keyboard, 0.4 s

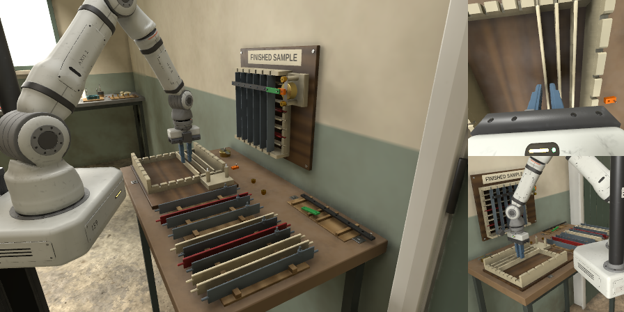R -194 383 1029, 0 100 0, 89 0 46, 15. Base. Camera 423, -1 34 94, 100 3 0

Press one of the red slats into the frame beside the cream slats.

> d15 r13 s43 e13
